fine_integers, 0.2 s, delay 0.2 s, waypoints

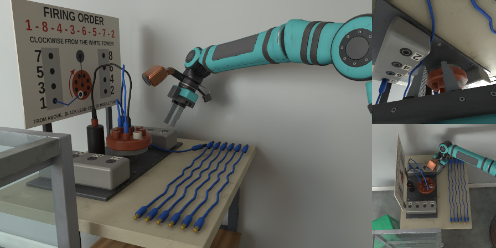R 681 -624 918, 45 21 -87, -54 84 -8, 29. Camera 571 387 1142, 5 -97 -22, -100 -5 0
68132,-62382,91840,-7691,25098,992,2858

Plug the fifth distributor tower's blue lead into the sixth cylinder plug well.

64017,-65451,89783,-9590,28056,147,2858
